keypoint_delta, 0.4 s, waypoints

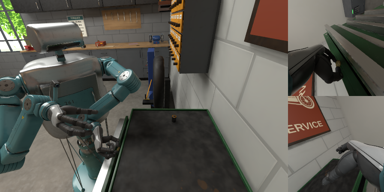R -176 263 340, 95 28 13, 19 -21 -96, 96, tips 15 -12 123, 21 106 124, 4 106 125. L -136 495 419, 94 34 -7, 8 -1 100, 10, tips 18 -29 107, 18 -63 108, 6 -44 66. Camera 1460, -3 49 87, 100 5 0

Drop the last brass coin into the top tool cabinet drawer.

R500500500 L503515501499500493500500502t500499499i501504498m500500502
